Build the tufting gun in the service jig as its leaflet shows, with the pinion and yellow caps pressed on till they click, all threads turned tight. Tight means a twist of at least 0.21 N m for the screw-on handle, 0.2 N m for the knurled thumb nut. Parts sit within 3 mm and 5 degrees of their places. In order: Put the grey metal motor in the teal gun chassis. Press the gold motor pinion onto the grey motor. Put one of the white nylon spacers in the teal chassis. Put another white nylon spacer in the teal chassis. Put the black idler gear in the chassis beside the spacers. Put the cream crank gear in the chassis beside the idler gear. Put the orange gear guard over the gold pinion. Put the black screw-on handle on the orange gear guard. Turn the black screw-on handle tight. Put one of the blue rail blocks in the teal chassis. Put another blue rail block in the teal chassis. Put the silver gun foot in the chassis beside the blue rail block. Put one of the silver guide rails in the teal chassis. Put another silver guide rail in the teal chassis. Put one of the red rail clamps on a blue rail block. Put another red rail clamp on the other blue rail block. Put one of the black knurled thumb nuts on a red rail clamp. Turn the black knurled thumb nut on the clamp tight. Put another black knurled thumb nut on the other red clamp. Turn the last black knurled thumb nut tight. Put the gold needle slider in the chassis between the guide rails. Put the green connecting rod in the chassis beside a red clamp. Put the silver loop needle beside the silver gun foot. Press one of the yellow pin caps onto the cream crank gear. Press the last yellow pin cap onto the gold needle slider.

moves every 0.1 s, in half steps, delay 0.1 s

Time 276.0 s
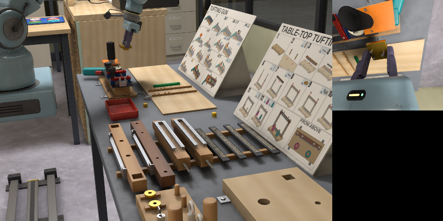C520 R460584681470595492471499596039e436488637

R491470387500502493500
R492492377499502491500
R489510377500502490500
R489524384502502492500
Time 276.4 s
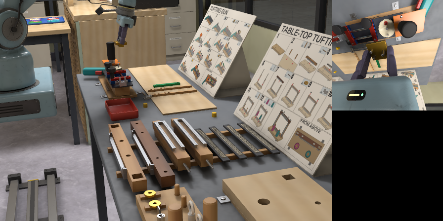C520 R458579656475597493472500596039e430472623

R492556411501502494500
R497584442499502496500
R498584472
R500564490
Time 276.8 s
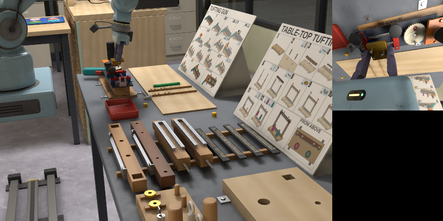C520 R457592639479598494474500596039e433470617

R500540500
R500524500
R500510500
hold
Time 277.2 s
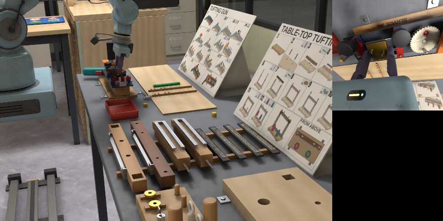C520 R457600639479598494474500596039e439476621

hold
hold
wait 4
R502502499501502497500
R502506499
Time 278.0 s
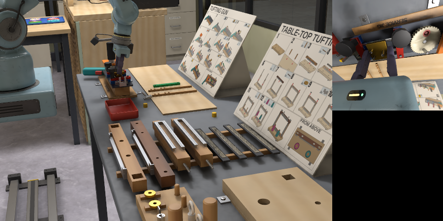C520 R457601639480598494474500597039e439477621

R500510500
R500512500
R500510500
R500510500
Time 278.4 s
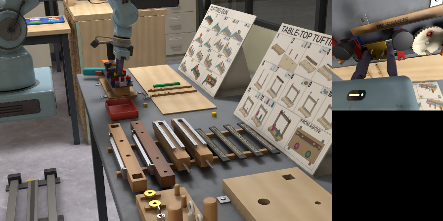C520 R457603639480598495475500597039e440478622

hold
hold
R500500500
hold
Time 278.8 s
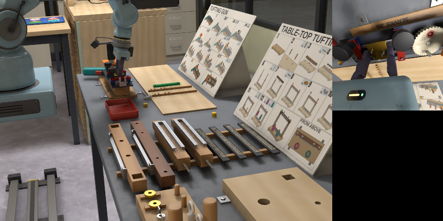C520 R457603639480598495475500597039e440478622

hold
hold
hold
hold
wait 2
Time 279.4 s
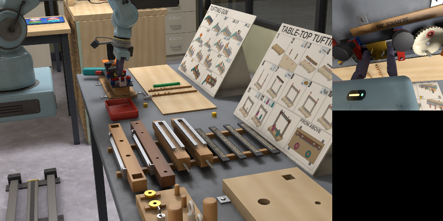C520 R457603639480598495475500597039e440478622

R500500500500500500510
R500500500500500500504
hold
hold
R500498500
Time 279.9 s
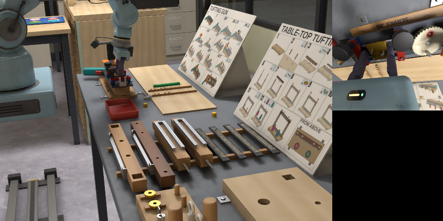C520 R457603639480598495475500597043e440478622

R500480500
R504460502499500498479
R523458506
R551472514
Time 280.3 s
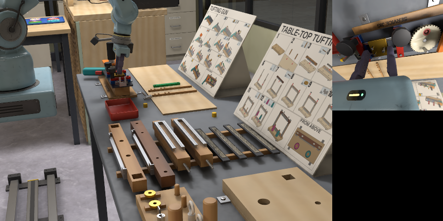C520 R457599639481598495475500597037e438475621

R584500520499500503500
R609526525
R622540526
R615540526
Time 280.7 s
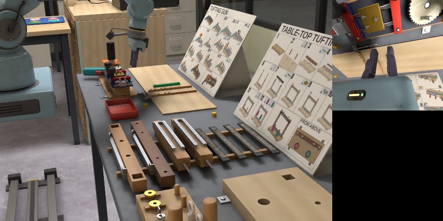C520 R474598643480598494475501597022e444481621

R592536522501500502500
R566534515
R534528508
R512520504
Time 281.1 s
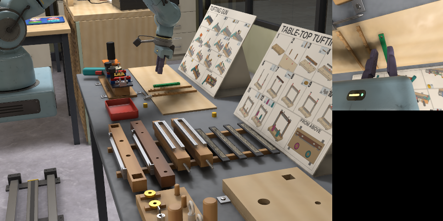C520 R495606648479597494474500597022e456497624

R503512501
hold
hold
hold
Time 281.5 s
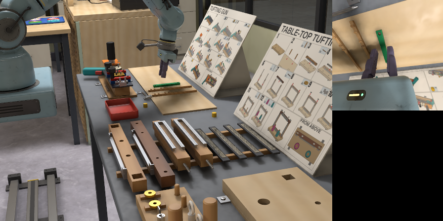C520 R496609648479598494474500597022e458499624

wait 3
R513516498
R525532498499500498500
R521540498
R509536499500500500486
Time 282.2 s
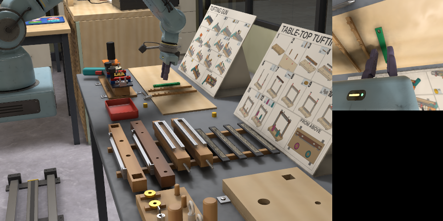C520 R499612648479598494474501597022e460503625

R505522497
R504508495
R501500497
hold
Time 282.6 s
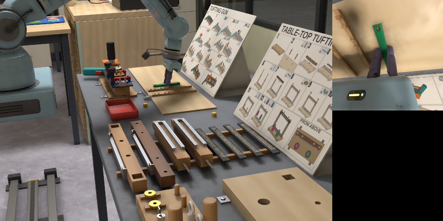C520 R500617647479598494474501597013e462507625

hold
R497476499500496500500
R489454498500488500500
R465448495500464500500
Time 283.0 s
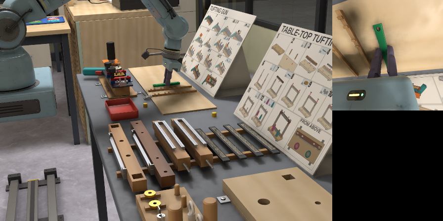C520 R500616647479598494473500596013e462505624

R440456490500440500500
R424458489500426500500
R423458487500422500500
R423460490500420500500
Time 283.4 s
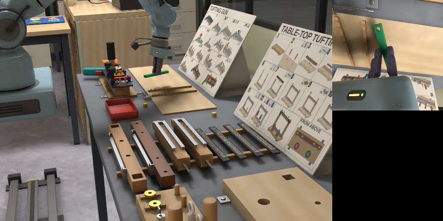C520 R489605645483598487438500579013e454492623

R422460488499418498500
R422462488498420501500
R427464489498426501500
R441474492500438500500
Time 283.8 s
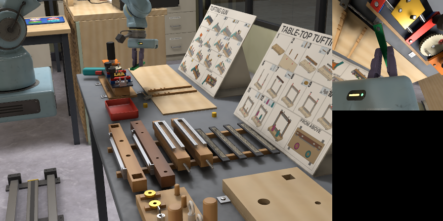C520 R472597642494598480404500529013e442479621

R458488495500456500500
R479504497498476501500
R492512498498490501500
R497512499500498500500
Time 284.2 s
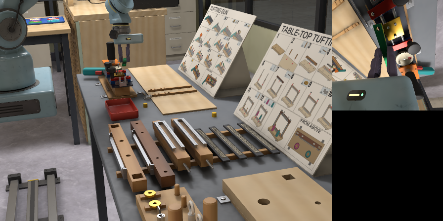C520 R463593641501598479400500495013e435473620

R500504500
hold
hold
hold
hold
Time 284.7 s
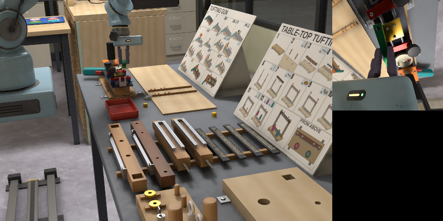C520 R462595641501598478400499493013e436474621

hold
R486502512503500501500
R474504525507498500500
R469504529510498500500
R471504525508500502500
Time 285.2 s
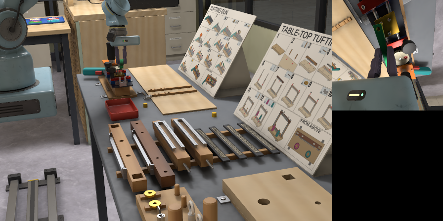C520 R459596644501598482400500492013e435474621

R482502517506500501500
hold
R500500500
hold
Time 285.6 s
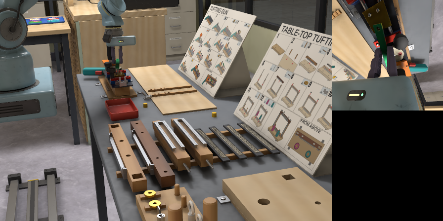C520 R455596647501599485400499492013e434474622

hold
R500506500
R500510500
R501510502
hold
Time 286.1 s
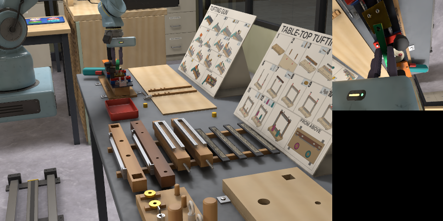C520 R455597647500599485400499492013e434474623

R499504503
R499508503
R500512500
R500512500497500499500
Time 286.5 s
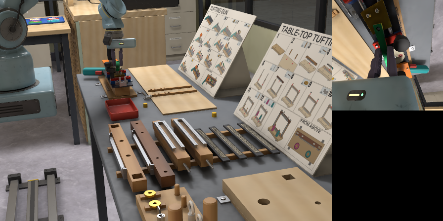C520 R455598647500599485400499492013e435475624

R500510500493500500500
R500510500492500498500
R500510500492500498500
R500508500
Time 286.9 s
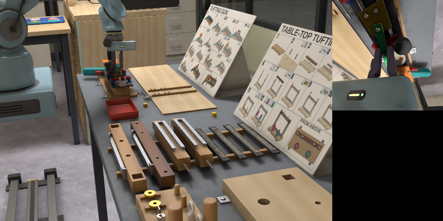C520 R455601647501598481400499493013e435478627

hold
hold
R500500500
hold
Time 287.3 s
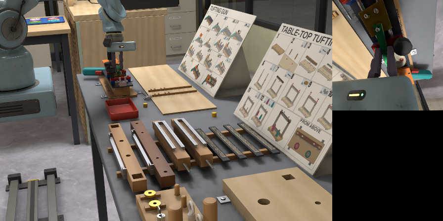C520 R455601647501598479400500492013e434478628

hold
hold
R500500500500500500510
R500500500500500500505
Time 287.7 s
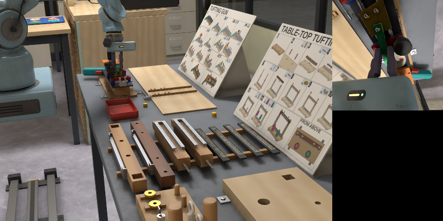C520 R455601647501598479400500492013e434478628

hold
hold
R500498500
R500482500
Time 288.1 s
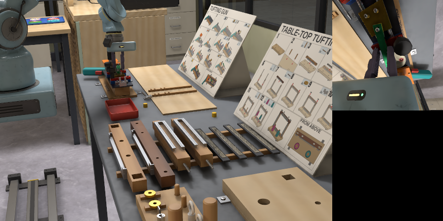C520 R455601647501598479400500492018e434478628

R501466497498506501514
R507466488498524504500
R516474477496544505500
R523486470496560508500
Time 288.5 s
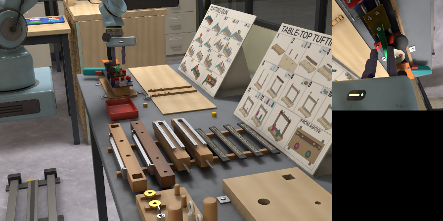C520 R456596646499598478400499500027e433475624

R527496465494570509500
R528500464495576511500
R527500462496578512500
R527498465499576513500
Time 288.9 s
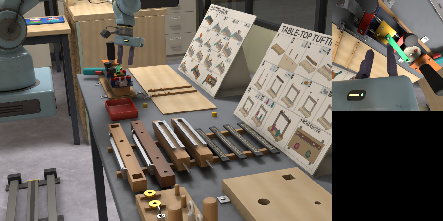C520 R461594639481596479413494549032e440476619

R528500466501576512500
R531500467502578511500
R531500467502576511500
R532500469505576511500
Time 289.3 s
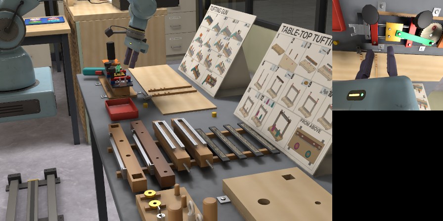C520 R467594632466594495456488589032e448477610

R532500469507578510500
R534498467507576507500
R535498469507576507500
R535498469509576506500
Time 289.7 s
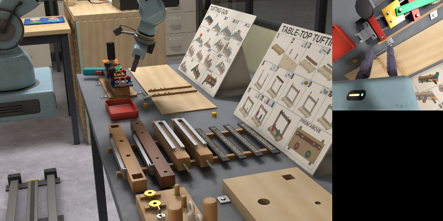C520 R474594626463591517506484598032e454477599

R538500467511576505500
R538500467512576504500e509496450
R539506469511576502500
R536526471510568500500e522514444
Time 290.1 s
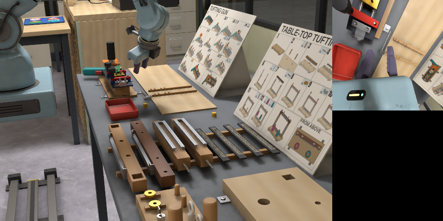C520 R483594618479587545566479572032e457476587

R531548471509560499500e539532418
R521556478507542500500e544544422
R509554489503522501500e539546451
R503544498500508500500
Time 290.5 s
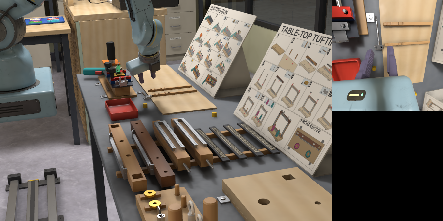C520 R489602612501584554590475536032e464482573

R503528501
R500514500
hold
hold
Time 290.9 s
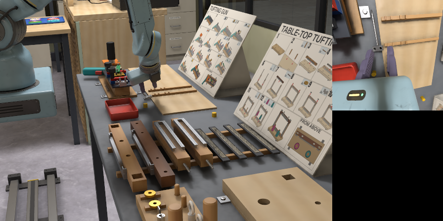C520 R490609612503584554591476533032e468488570

hold
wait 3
R501486497487498499500
R499474496473494499500
R498476497464494500500e460458587
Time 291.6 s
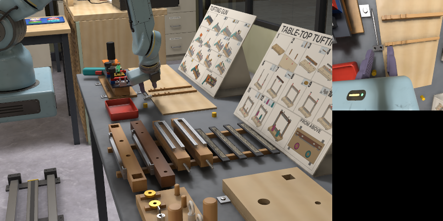C520 R490608612503586551591477534032e467486572

R499488496461494503500e463472598
R500492493458494502500e459482610
R500490493458496502500e455490615
R500490493458498502500e454500614
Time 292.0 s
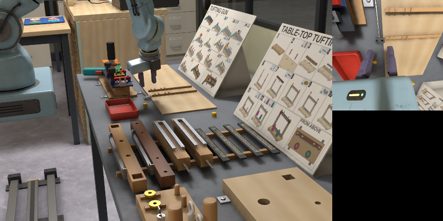C520 R489605610500597525589488544032e458480593

R501492494462498501500e458506599
R501494497477500499500e474506558
R501498497490500500500
hold
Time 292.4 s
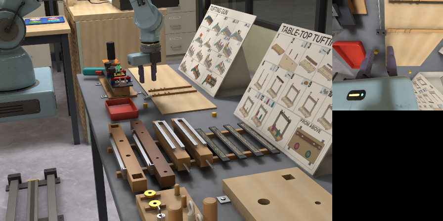C520 R490603609500600501588500547032e450480611

hold
B500502500
B500511500
B500524500
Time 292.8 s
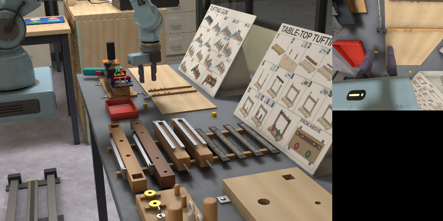C520 R490603609499600499588501547032e450480613

B500533500
B500531500
B500519500
hold
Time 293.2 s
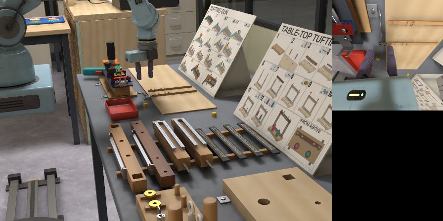C520 R486603621499600499588501547032e447480624

hold
hold
hold
hold
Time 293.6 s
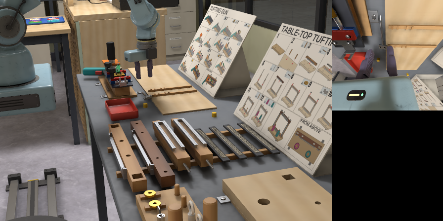C520 R486603622499600499588501547032e446480625

R501500497503500501504
R502504492516502499500e522494454
R505508482530506499500e537492412
R505508475538508499500e543496386
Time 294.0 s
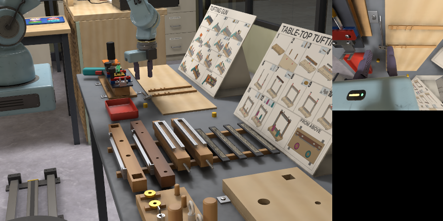C520 R486603622499600502588500547036e448480621

R506506477539510497500e540500378
R506506477539510497500e537508380
R506508477537510497500e531516389
R506512477538512496500e530526388
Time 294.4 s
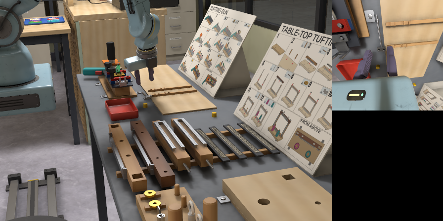C520 R487605617502595532591485538036e457480597

R506514477539512497500e530536388
R505518482528510498500
R503518493
R500512500
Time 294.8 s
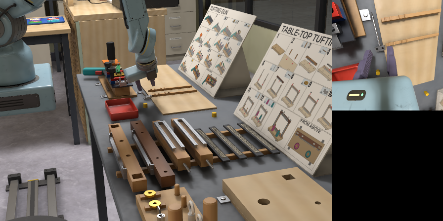C520 R488608612508584554594475525036e463486576

R500504500502500499500
hold
hold
hold
